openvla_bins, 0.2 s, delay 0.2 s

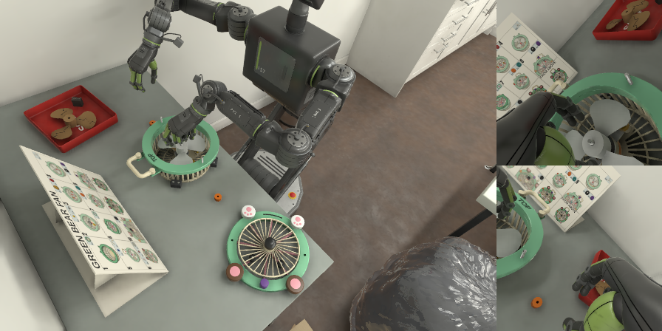R -361 -290 1164, -11 59 80, -59 61 -53, 39, tips 15 20 124, 23 74 125, 7 74 125, -10 40 65, -22 39 59. L -228 -90 1106, -12 60 79, 91 -25 33, 57, tips 15 -11 124, 24 -82 125, 6 -83 125, -10 -41 65, -21 -39 59. Base. Camera 962, 12 -60 -79

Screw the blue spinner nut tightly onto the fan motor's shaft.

148 143 152 132 107 100 95 128 123 129 128 131 128 128 131 129 128 128 129 128 128 129 147 134 113 129 124 123 151 128 128 128 128 128 128 128 128 128 128 128 128 128 128 128 128 128 128
